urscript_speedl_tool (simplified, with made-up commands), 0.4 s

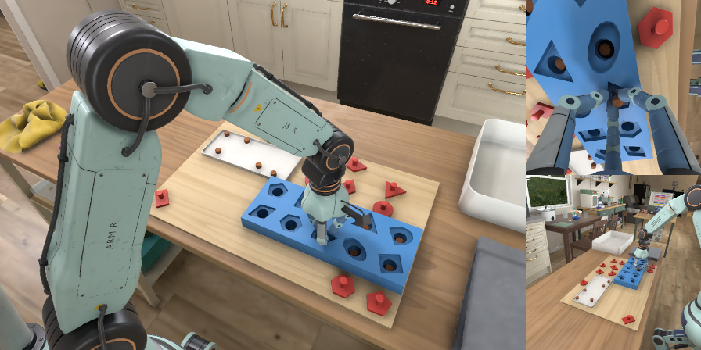R 82 665 472, 5 100 1, -97 5 -24, 18, tips 0 -16 146, 15 8 147, -16 8 147. Base. Camera 1526, -6 71 70, 100 8 0

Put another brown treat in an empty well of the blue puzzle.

speedl(in_tool([0.000, 0.000, 0.000, 0.00, 0.00, 0.00]), a=5)
rq_move(202)
set_thumb([0.000, -0.018, 0.002])
set_index([0.017, 0.009, 0.002])
set_middle([-0.015, 0.009, 0.002])
set_base([0.000, 0.000, 0.000])
